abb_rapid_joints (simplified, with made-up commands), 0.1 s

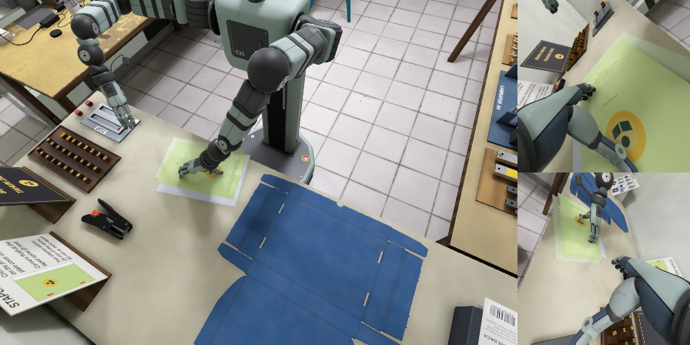R joints 104 78 86 107 64 -20 -109, 447 -320 938, -1 -1 -100, 58 82 -1, 81, tips 13 -31 89, 18 110 90, 3 111 91, -10 111 87. L joints 115 -2 21 97 -13 2 -56, 484 -23 799, 1 -1 -100, -42 91 -1, 81, tips 13 31 89, 18 -110 90, 4 -111 91, -11 -111 88. Torso joints 689. Base. Camera 752 417 1606, -39 -28 -87, -48 87 -6
T_ROB_R: MoveAbsJ [103.9,78.3,86.2,106.7,64.4,-19.8,-109.2], v10, fine, tool0;
T_ROB_R: g_MoveTo 80.6;
T_ROB_R: Set_thumb [13.1,-30.8,89.3];
T_ROB_R: Set_index [17.6,109.8,89.9];
T_ROB_R: Set_middle [3.4,110.9,90.7];
T_ROB_R: Set_ring [-10.2,111.2,87.3];
T_ROB_L: MoveAbsJ [115.2,-2.0,21.0,97.3,-12.8,2.5,-55.7], v10, fine, tool0;
T_ROB_L: g_MoveTo 80.6;
T_ROB_L: Set_thumb [13.5,31.3,88.9];
T_ROB_L: Set_index [17.7,-110.1,89.5];
T_ROB_L: Set_middle [3.5,-111.3,90.7];
T_ROB_L: Set_ring [-10.7,-111.3,88.1];
Set_torso [689.3];
Set_base [0.0,0.0,0.0];

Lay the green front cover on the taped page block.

T_ROB_R: MoveAbsJ [103.9,78.2,86.2,106.5,64.5,-19.8,-109.2], v10, fine, tool0;
T_ROB_R: Set_thumb [12.6,-31.2,89.0];
T_ROB_R: Set_index [17.6,109.9,89.7];
T_ROB_R: Set_middle [3.4,111.1,90.6];
T_ROB_R: Set_ring [-10.4,110.8,87.8];
T_ROB_L: MoveAbsJ [113.4,-1.9,18.8,92.8,-17.4,-5.7,-63.2], v200, fine, tool0;
T_ROB_L: Set_thumb [11.4,30.5,89.7];
T_ROB_L: Set_index [17.8,-109.9,89.6];
T_ROB_L: Set_middle [5.2,-109.2,92.6];
T_ROB_L: Set_ring [-10.6,-111.4,88.0];
Set_base [0.1,0.0,0.0];
